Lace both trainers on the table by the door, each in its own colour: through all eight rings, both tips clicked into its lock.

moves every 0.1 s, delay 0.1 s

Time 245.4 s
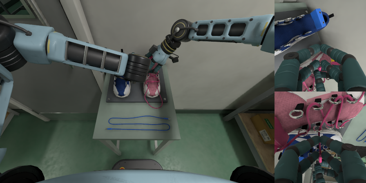C556 R516598352447585505502507400000t519494631i519506630m481509631r481491631e592527290 L501591352493564577537430561000t519507630i519493630m481492631r481508631e433531297 E500555

Lt500505501i500496500m500497500r500503500
Rt500505497 Lt500507501i500493501m500495501r500506501
Li500493501m500494501
Lm500496500r500504500
Rt500505498 Lm500498500
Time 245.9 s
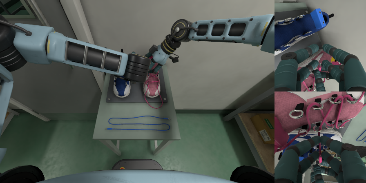C556 R516598352447585505502507400000t519494630i519506630m481509631r481491631e592527290 L501591352493564577537430561010t519513631i519487631m481487631r481513631e433531297 E500555

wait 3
L499500498
L498497496
L496495493
L490492488498501497500
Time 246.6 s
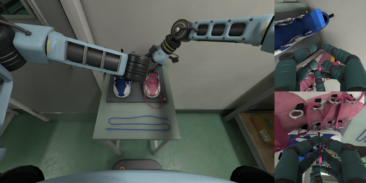C556 R516598352447585505502507400000t519494630i519506630m481509631r481491631e592527290 L501590351493564577537430561012t519514631i519486631m481486631r481514631e432530297 E500555

R499499497 L483492484497502493500e471496491
R494493497501501500500 L477494483495504489500
R489485497e487498505 L474498485494505486500
R482475497501502501500e483493505 L476503490494506484500
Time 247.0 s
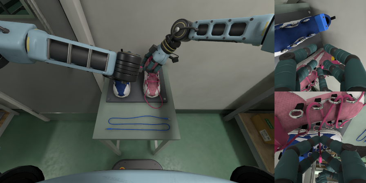C556 R515597352447585506502508400000t519494630i519506630m481509631r481491631e592525290 L495588346502567574533430563012t519514631i519486631m481486631r481514631e419529292 E500555

R478469497501503502500 L480507496493506483500
R475465496501504502500 L483510500493506483500
R475464496501504502500 L486510503493506483500
R475464496501503502500 L488510503494505485500
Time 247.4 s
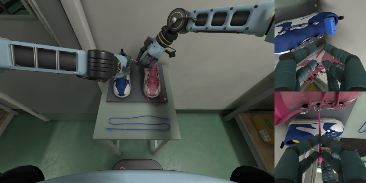C556 R507586352446584509498509400000t519494630i519506630m481509631r481491631e588519289 L489590345521571568523429567012t519514631i519486631m481486631r481514631e404534285 E500555

R476464496501503502500 L490508502496504487500
R476463496501503502500 L493505500497503492500
R481463495501504501500
R503469496501506497500
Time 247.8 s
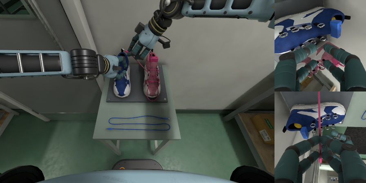C556 R499573351445582511494510401000t519494630i519506630m481509631r481491631e583513288 L486592346534570563517430569012t519514631i519486631m481486631r481514631e398538280 E500555

R528478496501507492500
R549489497500507489500
R559496498500507488500e513493489
R563501498499507487500e516499492
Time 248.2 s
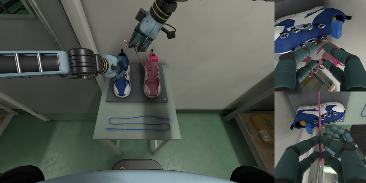C556 R508566351453587516487511402000t519494630i519506630m481509631r481491631e588507282 L486592347534570562517430569012t519514631i519486631m481486631r481514631e398538280 E500555

R564504498499506486500e520508496
R564510499498506487500e522515500
R562518500498507488500e521520503
R559526500498507489500e520524505
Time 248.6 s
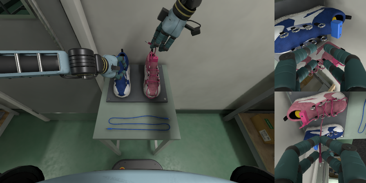C556 R530567351468593518481513403000t519494630i519506630m481509631r481491631e598509278 L486592347534570562517430569012t519514631i519486631m481486631r481514631e397538280 E500555

R556533500498507489500e519528507 L502501499
R551538502499506490500e516528507 L512500500499501498500
R544541503501505492500e513530509 L524500502498502495500
R528542506504502495500e508527510 L537499505497502492500
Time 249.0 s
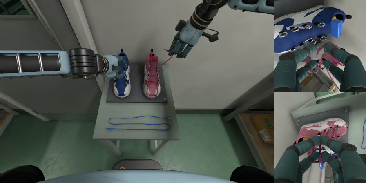C556 R549578352480596519475514404000t519494630i519506630m481509631r481491631e606517277 L488592347536570562516430570012t519514631i519486631m481486631r481514631e399538282 E500555

R511542509507499498500 L547498506497503490500
R497540511510497501500 L553497507496504489500e536504527
R489538511511496503500e495523516 L554497507496504489500e538506526
R486536510512494503500e496527516 L554497506496504488500e539508524
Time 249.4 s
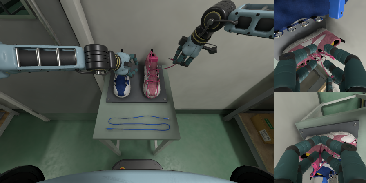C556 R552593356481595527476522405000t519494630i519506630m481509631r481491631e608524278 L504592350545568557511432572012t519514631i519486631m481486631r481514631e410539290 E500555

R485533509513492504500 L554497506496504488500
R487527508514489504500 L552500506496505487500
R489520507515486504500 L546504506495505487500
R491514505516484503500 L531512505495505487500
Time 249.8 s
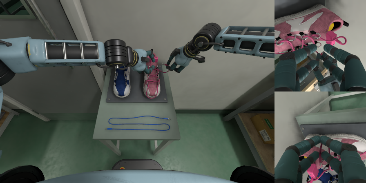C556 R548603360474589538485535408000t519494630i519506630m481509631r481491631e610531280 L523591353558564551506435576012t519514631i519486631m481486631r481514631e421543296 E500555

R491511504516483503500 L517517504496504488500
R492508503514485502500 L506519502497504489500
R493507502511488502500 L501517500497503492500
R496504500507493501500 L499511499498502495500
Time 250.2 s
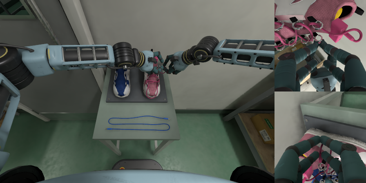C556 R545607363463580547500551414000t519494630i519506630m481509631r481491631e612536279 L530596355568558544501439579012t519514631i519486631m481486631r481514631e423549297 E500555

R498502499504497501500
hold
R499500497
hold
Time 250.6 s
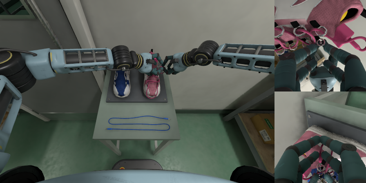C556 R544607364460577549503555416000t519494630i519506630m481509631r481491631e613536279 L530597355571556543500440580012t519514631i519486631m481486631r481514631e423550297 E500555

R499501497
hold
hold
R499501497 L499501497
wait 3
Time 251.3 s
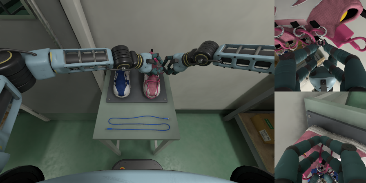C556 R544608364460577549503555416000t519494630i519506630m481509631r481491631e613537279 L530597356571556542500440580012t519514631i519486631m481486631r481514631e423550297 E500555

R498501498500499501500 L500502496
R497501498 L500503497
R495500497500499501500
R493498495 L499504497
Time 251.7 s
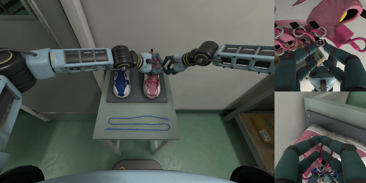C556 R543608364458577549504555416000t519494630i519506630m481509631r481491631e612537279 L530598356571556542500440580012t519514631i519486631m481486631r481514631e423550297 E500555

R491497494 L499504497
R491497494
R490497495 L499503497
R491497495 L499503498
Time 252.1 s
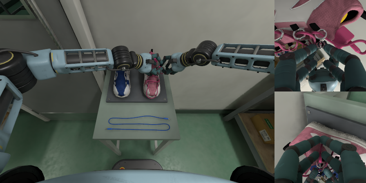C556 R541607363458577548504555416000t519494630i519506630m481509631r481491631e612536279 L530598356571556542500440580012t519514631i519486631m481486631r481514631e423551297 E500555

R492498495 L500504498
R493498495
hold
hold
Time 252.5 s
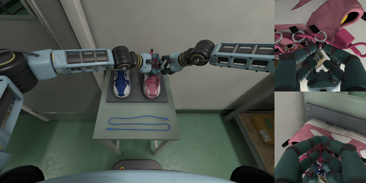C556 R538606362458577548504555416000t519494630i519506630m481509631r481491631e611535280 L530599357571557542500440580012t519514631i519486631m481486631r481514631e423551297 E500555

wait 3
Lt500495500i500505500m500505500r500496500
hold
Lt500494500i500505500m500505500r500496500
Lt500494500i500506500m500505500r500496500
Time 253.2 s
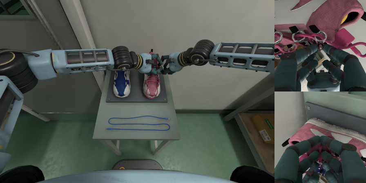C556 R538606362458577548504555416000t519494630i519506630m481509631r481491631e611535280 L530599357571556542500440580004t519510631i519489631m481490631r481511631e423551297 E500555

Lt500494500i500506500m500505500r500496500
Lt500500499i500501499m500505500r500496500
L500501496m500505500r500496500
Lm500506500r500495500
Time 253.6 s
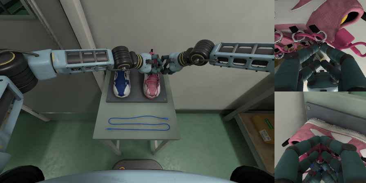C556 R538606362458577548504555416000t519494630i519506630m481509631r481491631e611535280 L530599357571556543500440580001t519508632i519491632m481494632r481508631e423551297 E500555

Lr500494500
Li500501500r500493499
Li500502500m500505498r500496498
Lt500497499i500506498m500510495r500492496
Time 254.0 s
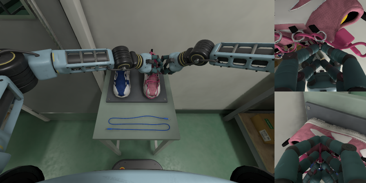C556 R538606362458577548504555416000t519494630i519506630m481509631r481491631e611535280 L530599357571556542500440580002t519508631i519490631m481495633r481507633e423551297 E500555

hold
hold
Lt500497499
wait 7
Lt500498499i500504498m500507496r500493496
Lt500501500i500500499m500500498r500498498
Lt500505501i500496500m500493499r500504499
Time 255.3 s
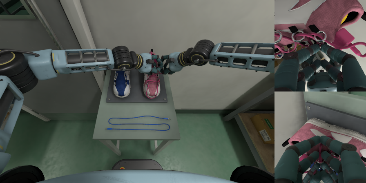C556 R538606362458577548504555416000t519494630i519506630m481509631r481491631e611535280 L530599357571556542500440580000t519508631i519492631m481495632r481508632e423551297 E500555

Lt500506500i500495500m500491499r500506499
Li500495500
Lr500504500
hold
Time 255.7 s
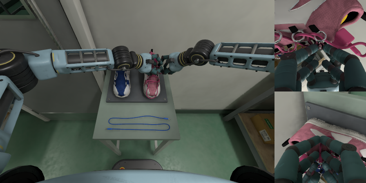C556 R538606362458577548504555416000t519494630i519506630m481509631r481491631e611535280 L530599357571556542500440580011t519514631i519487631m481487631r481513631e423551297 E500555

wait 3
Lt500496500i500504500m500505500r500495500
L500502495500499499500
Lt500496500i500504500m500505500r500495500
Lt500496500i500504500m500505500r500495500
